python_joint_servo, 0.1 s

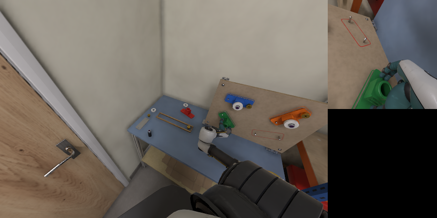R joints -21 42 96 -25 -87 -124, 270 -643 973, 47 -88 2, -62 -35 -70, 63, tips 15 8 124, 24 85 125, 6 86 126, -10 39 64, -22 40 59. Torso joints 434. Base. Head -30 42. Camera 63 -48 1544, 64 -37 -67, -50 -87 0
arm.servo_j([-0.366, 0.740, 1.678, -0.436, -1.520, -2.168])
arm.gripper.move(0.063)
arm.move_thumb(0.015, 0.008, 0.124)
arm.move_index(0.024, 0.085, 0.125)
arm.move_middle(0.006, 0.086, 0.126)
arm.move_ring(-0.010, 0.039, 0.064)
arm.move_little(-0.022, 0.040, 0.059)
torso.move(0.434)
base.move(0.000, 0.000, 0.000)
head.move(-0.521, 0.732)

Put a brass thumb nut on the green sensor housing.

arm.servo_j([-0.414, 0.707, 1.748, -0.480, -1.560, -2.164])
arm.move_thumb(0.015, 0.007, 0.124)
arm.move_ring(-0.010, 0.039, 0.065)
arm.move_little(-0.021, 0.039, 0.060)
